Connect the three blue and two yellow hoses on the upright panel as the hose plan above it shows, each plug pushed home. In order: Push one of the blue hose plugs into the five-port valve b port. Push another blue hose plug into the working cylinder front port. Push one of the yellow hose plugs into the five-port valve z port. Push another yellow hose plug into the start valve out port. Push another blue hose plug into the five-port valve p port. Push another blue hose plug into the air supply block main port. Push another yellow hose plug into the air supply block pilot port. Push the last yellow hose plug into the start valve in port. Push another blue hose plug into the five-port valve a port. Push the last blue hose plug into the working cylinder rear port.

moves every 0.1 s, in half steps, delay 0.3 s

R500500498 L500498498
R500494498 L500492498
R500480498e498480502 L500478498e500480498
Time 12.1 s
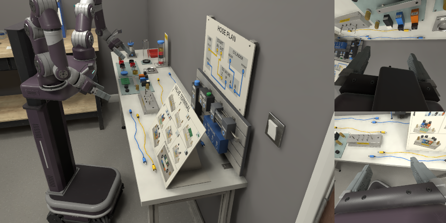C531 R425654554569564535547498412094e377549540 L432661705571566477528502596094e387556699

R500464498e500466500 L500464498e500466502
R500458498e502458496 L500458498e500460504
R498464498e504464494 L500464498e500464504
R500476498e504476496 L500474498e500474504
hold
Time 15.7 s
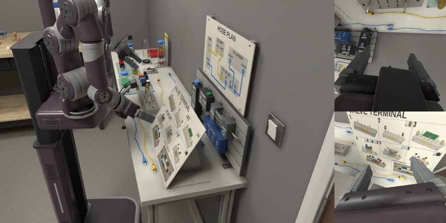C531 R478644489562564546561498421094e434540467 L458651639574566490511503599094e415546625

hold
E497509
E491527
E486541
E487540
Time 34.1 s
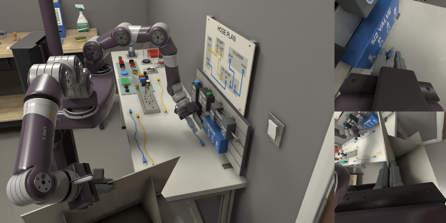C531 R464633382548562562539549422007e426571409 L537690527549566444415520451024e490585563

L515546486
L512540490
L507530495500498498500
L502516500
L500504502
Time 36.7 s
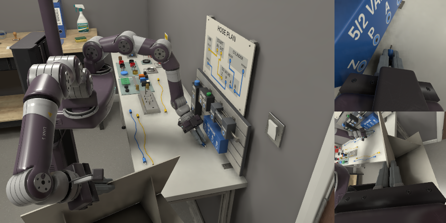C531 R464633382548562562539549422007e426571409 L542707524550567445416521450013e492602560

L463438489
L456428486500500500500
L462432477498490502500
L473448471493476503500
L484464467493464503500
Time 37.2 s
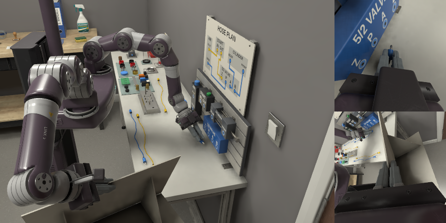C531 R464634382548562562539549422007e426571409 L538700523550567445416521449013e491594559

Re500506498 L490476468493456503500e474478430
L492482468491454502500
L494484468491452502500
L496488467491452502500
L498490467493452503500
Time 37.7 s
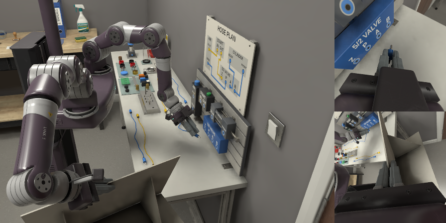C531 R464633382548562562538549421007e426571409 L531687515561566456431517430013e484581546

L500496465493452503500
L504502466493452503500
L508506467491450504500
L508510467491452504500
L510512469491454502500
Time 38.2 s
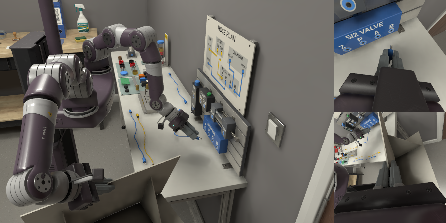C531 R464633382548562562538549421007e426571409 L531685506573566481467509406013e474580528

L513514472491454502500
L518516479493462503500
L523518486495474503500
L529516497496486501500
L531512506
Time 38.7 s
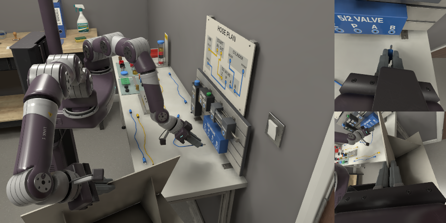C531 R464633382548562562538549421007e426571409 L535688498573568510511502401013e469589517

L519506508
hold
L499498504
hold
hold
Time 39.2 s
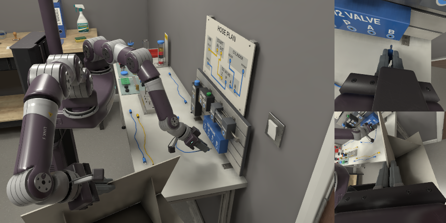C531 R464633382548562562538549421007e426571409 L542693496570569517524500403013e471598517

hold
L508494510
L518492515
L520494514500502500500
L516496511
L513496508
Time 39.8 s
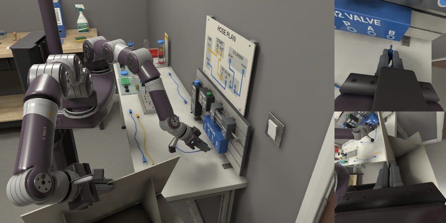C531 R464633382548562562539549422007e426571409 L543693497570569517524500403013e471598517

L511496506
L513498506
L513496504500500498500
L511496504
hold
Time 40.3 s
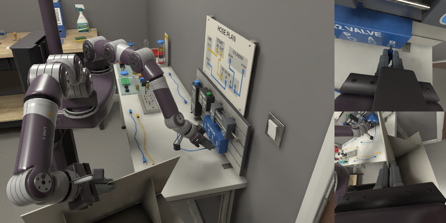C531 R464633382548562562539549422007e426571409 L547692499570569517523500403013e474599520

hold
L511498506
L519496508
L525496509
L529496509
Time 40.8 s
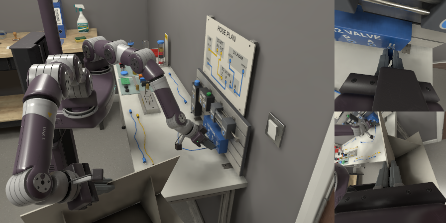C531 R464633382548562562539549422007e426571409 L549692499570569517523501403013e474600520

L527496509
hold
hold
L511496506
L505496505
